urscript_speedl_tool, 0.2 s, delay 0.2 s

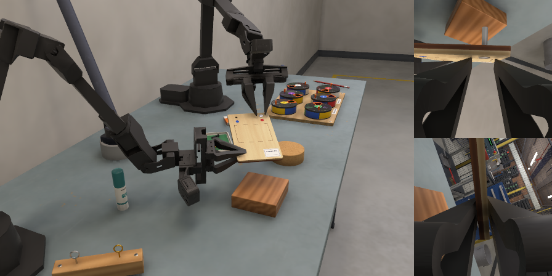R 62 367 706, 100 1 9, 5 -93 -36, 7. L 119 308 822, 5 73 -68, 100 0 8, 20. Camera 477, -1 42 91, 100 3 0

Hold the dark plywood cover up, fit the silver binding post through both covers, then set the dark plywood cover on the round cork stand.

speedl(in_tool([0.000, 0.000, 0.000, 0.00, 0.00, 0.00]), a=5) # right
rq_move(247) # right
speedl(in_tool([0.030, 0.001, -0.120, -0.03, 0.09, -0.01]), a=5) # left
rq_move(179) # left
